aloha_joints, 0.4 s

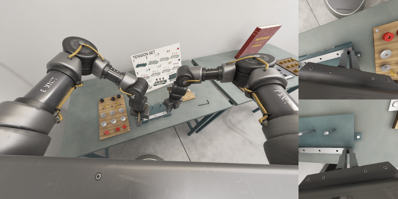R joints 86 20 -110 100 -65 0 -41, 468 -124 43, -10 10 -99, 49 -86 -14, 9. L joints 92 4 -121 112 -61 -11 5, 402 62 42, 3 -1 -100, 18 98 0, 9. Torso joints 810. Base. Camera 123 2 646, 59 2 -81, 3 -100 0
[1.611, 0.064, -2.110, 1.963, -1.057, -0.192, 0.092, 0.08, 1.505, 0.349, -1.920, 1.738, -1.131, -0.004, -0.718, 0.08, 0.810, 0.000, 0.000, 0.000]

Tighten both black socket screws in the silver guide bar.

[1.641, 0.046, -2.191, 1.958, -0.953, -0.186, -0.859, 0.00, 1.391, 0.451, -1.780, 1.813, -1.141, -0.170, 0.175, 0.00, 0.817, 0.000, 0.000, 0.000]
